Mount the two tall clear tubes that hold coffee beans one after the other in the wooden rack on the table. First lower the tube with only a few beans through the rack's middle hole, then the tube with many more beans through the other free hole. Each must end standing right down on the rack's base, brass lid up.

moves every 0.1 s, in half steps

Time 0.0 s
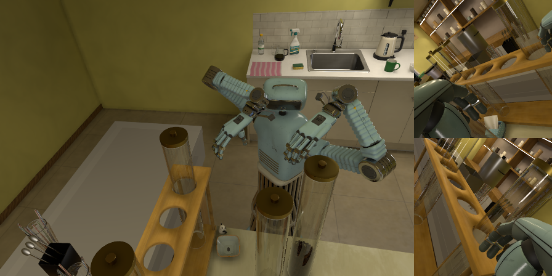C540 R507708477500600500415500448108t516523626i525655627m507655627r489656622l472656603e493664557 L569688444500600500585500553108t516477626i525345627m507345627r489344622l472344603e634700430

hold
R499496502 L500496500
R499490502e494498494 L499490502e500490500
R502480501e491492490 L501480503e502480501
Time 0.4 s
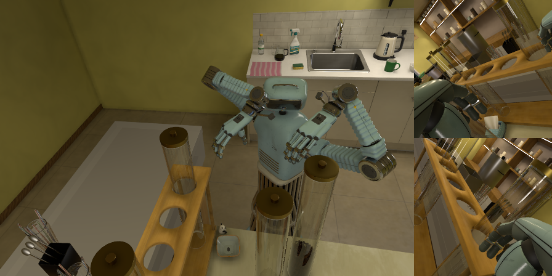C540 R507706477500600500415500448108t516523626i525655627m507655627r489656622l472656603e493664557 L569686445500600500585500553108t516477626i525345627m507345627r489344622l472344603e634699430

R500470500e491482490 L501470503e502472501
R500462500e492474493 L500462500e500464500
R502456501e494468494 L500454500e499456502
R501448503e496466494 L499448502e499452504
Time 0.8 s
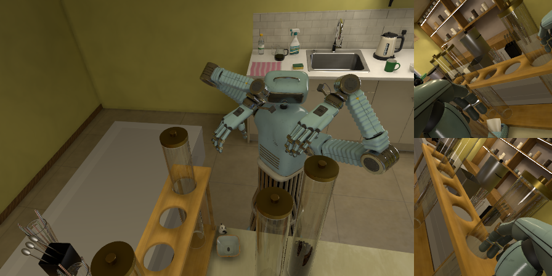C540 R507697477500600500415500448108t516523626i525655627m507655627r489656622l472656603e491659555 L569677444500600500585500553108t516477626i525345627m507345627r489344622l472344603e634691430

R499454502e496466494 L499454502e499456502
R500458500e497466495 L499458502e500458500
R498458499e497466497 L500458500e502460501
R500462500e497466497 L500462500e502462501
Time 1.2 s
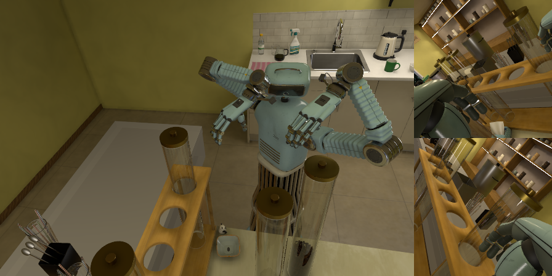C540 R507687477500600500415500448108t516523626i525655627m507655627r489656622l472656603e491651554 L569667444500600500585500553108t516477626i525345627m507345627r489344622l472344603e634681430

R499462502e497466497 L499462502e502462501
R499462502e497466497 L499462502e502462501
R500460500e497466495 L500460500e500460500
R500462500e497466495 L500460500e500462500
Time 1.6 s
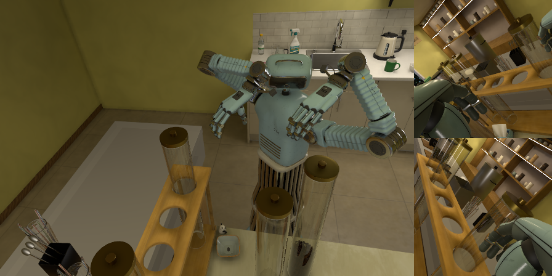C540 R507678477500600500415500448108t516523626i525655627m507655627r489656622l472656603e490643554 L569658445500600500585500553108t516477626i525345627m507345627r489344622l472344603e634672431

R500460500e497466497 L500460500e500460500
R499462502e497466497 L499462502e500462500
R499460502e497466497 L499460502e500460500
R499462502e497466497 L499462502e502462501
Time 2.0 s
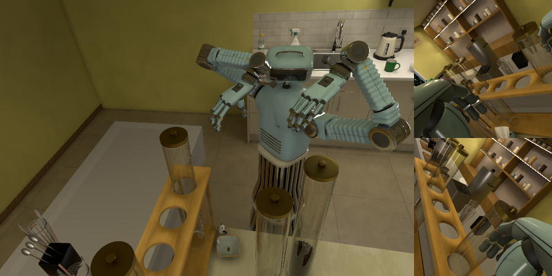C540 R507669477500600500415500448108t516523626i525655627m507655627r489656622l472656603e489636553 L569649445500600500585500553108t516477626i525345627m507345627r489344622l472344603e634663431

R500462500e497466497 L500462500e500462500
R500462500e497466495 L500462500e500462500
R500460500e497466495 L499458502e500460500
R501462503e497466495 L499462502e500462500
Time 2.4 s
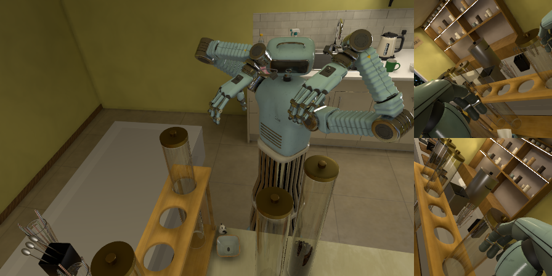C540 R507661477500600500415500448108t516523626i525655627m507655627r489656622l472656603e489628552 L569641444500600500585500553108t516477626i525345627m507345627r489344622l472344603e634654431

R499462502e496468494 L501462503e501464498
R500460500e496466494 L500460500e500462500
R500460500e496466494 L500458500e500460500
R499464502e494468494 L500464500e499464497
